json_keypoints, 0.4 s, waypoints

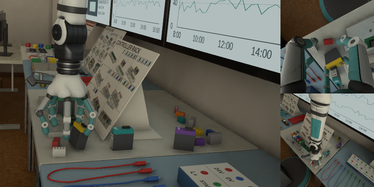R 229 -321 840, 0 0 -100, 98 21 0, 95, tips 0 -53 147, 50 -16 146, 35 45 147, -35 45 147, -50 -16 146. Base. Camera 124 -1185 1160, 32 92 -24, 95 -31 9
{"arm": {"points": [229.3, -320.0, 959.7, 173.1, -332.7, 839.7, 285.6, -308.5, 839.7], "thumb": [0.0, -52.9, 146.6], "index": [49.7, -16.1, 146.1], "middle": [35.4, 44.7, 146.9], "ring": [-35.1, 44.6, 146.7], "little": [-50.2, -16.0, 146.2]}, "base": [0.0, 0.0, 0.000]}

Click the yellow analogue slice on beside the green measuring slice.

{"arm": {"points": [229.9, -319.6, 969.7, 179.6, -331.0, 849.8, 280.0, -309.3, 849.6], "thumb": [0.0, -53.2, 146.3], "index": [50.5, -16.2, 146.1], "middle": [27.8, 46.2, 146.9], "ring": [-26.5, 45.8, 146.8], "little": [-51.0, -16.1, 146.3]}}
